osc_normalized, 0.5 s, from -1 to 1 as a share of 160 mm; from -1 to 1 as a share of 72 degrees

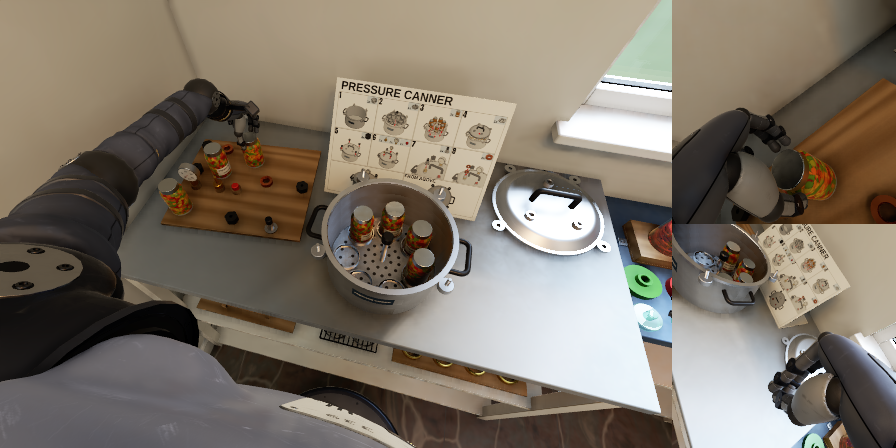R 449 -350 284, -1 1 -100, 64 76 0, 0, tips 14 42 123, 23 49 125, 6 50 125, -10 42 60, -21 40 54. L 639 547 109, 0 0 -100, -98 -20 0, 57, tips 15 -11 125, 23 -82 125, 6 -82 125, -10 -40 66, -22 -39 59. Base. Head 25 57. Camera 114 30 724, 50 23 -84, 43 -91 0

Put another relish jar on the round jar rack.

[0.000, 0.000, 0.000, 0.000, 0.000, 0.000, 1.00, 0.000, 0.000, 0.000, 0.000, 0.000, 0.000, 0.000, 0.000, 0.000, 0.000, 0.000, 0.000, 0.000, 0.000, 0.000, 0.000, 0.000, 0.000, 0.000, 0.000, 0.000, 0.18, 0.001, -0.026, 0.000, 0.000, 0.040, 0.000, 0.000, 0.043, 0.000, 0.000, 0.000, 0.000, 0.000, 0.000, 0.000, 0.000, 0.000, 0.000, 0.000, 0.000]
